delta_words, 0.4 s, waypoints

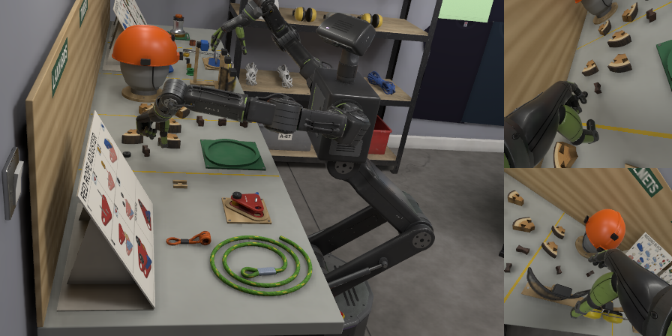R -15 579 2160, 0 100 -1, -100 0 1, 96, tips 15 -12 123, 21 106 124, 4 106 125, -13 107 122, -28 104 102. L -196 726 1572, 1 100 2, 63 1 -77, 22, tips 17 -21 107, 17 -73 108, 7 -44 74, -10 -40 66, -21 -39 59. Base. Camera 1659, 5 44 90, 99 -12 0

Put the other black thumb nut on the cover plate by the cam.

R right 0t500500500 L left 84 down 17 away 59 ccw 31 open 1t500500500m500500499r500501500l500500500 B500500500
